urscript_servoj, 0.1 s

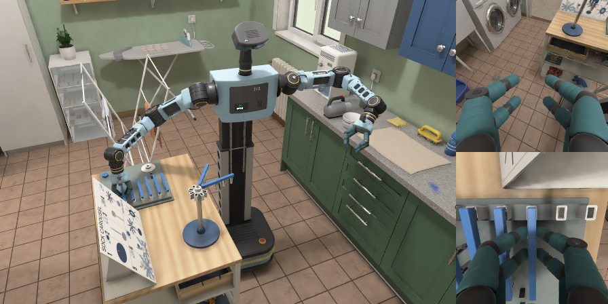R joints -43 46 49 77 68 -74 39, 200 -668 60, 16 1 -99, 10 -99 1, 7, tips 19 -11 130, 19 12 131, -19 12 131, -19 -11 131. L joints 52 93 -54 97 137 -63 21, 477 368 330, 38 -67 -64, -87 -49 0, 34, tips 18 25 131, 19 -25 131, -19 -25 131, -19 25 131. Torso joints 852. Base. Camera 1506 -496 1155, -79 22 -57, 27 96 -1
servoj([-0.7578, 0.8050, 0.8598, 1.3427, 1.1859, -1.2968, 0.6884]) # right
rq_move(240) # right
set_thumb([0.019, -0.011, 0.130]) # right
set_index([0.019, 0.012, 0.131]) # right
set_middle([-0.019, 0.012, 0.131]) # right
set_ring([-0.019, -0.011, 0.131]) # right
servoj([0.8992, 1.6194, -0.9476, 1.6908, 2.3897, -1.0920, 0.3715]) # left
rq_move(177) # left
set_thumb([0.018, 0.025, 0.131]) # left
set_index([0.019, -0.025, 0.131]) # left
set_middle([-0.019, -0.025, 0.131]) # left
set_ring([-0.019, 0.025, 0.131]) # left
set_torso([0.852])
set_base([0.000, 0.000, 0.0000])

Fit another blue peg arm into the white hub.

servoj([-0.7604, 0.8058, 0.8649, 1.3456, 1.1866, -1.3006, 0.6897]) # right
rq_move(255) # right
set_thumb([0.019, 0.009, 0.119]) # right
set_index([0.019, -0.019, 0.111]) # right
set_middle([-0.019, -0.020, 0.111]) # right
set_ring([-0.019, 0.020, 0.110]) # right
servoj([0.8992, 1.6202, -0.9477, 1.6915, 2.3903, -1.0917, 0.3713]) # left
rq_move(176) # left
set_middle([-0.019, -0.024, 0.131]) # left
